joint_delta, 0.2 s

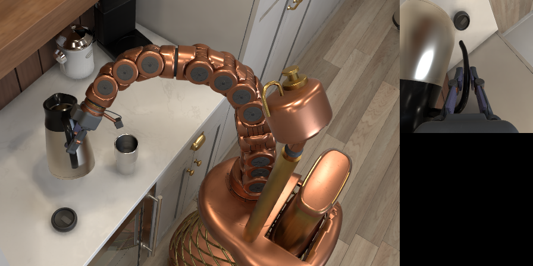R joints -35 6 7 19 20 21 -24, 501 396 297, 11 63 -77, -75 56 35, 15. Torso joints 587. Camera -116 947 1566, 22 -53 -82, -83 -54 12

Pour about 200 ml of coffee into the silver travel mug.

R491482511519511497503486
